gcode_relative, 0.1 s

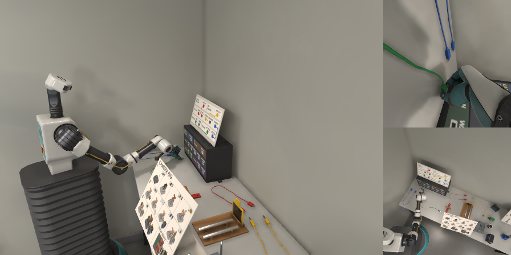R 717 -145 19, 65 -23 -73, 33 94 0, 3, tips 17 34 125, 16 59 126, 6 45 63, -10 43 56, -22 42 50. Base. Camera -176 -1496 824, 56 76 -33, 80 -60 -2

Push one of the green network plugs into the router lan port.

G91 G1 X0.2 Y0.0 Z-1.0 A0.0 B0.0 C0.0 S0.0
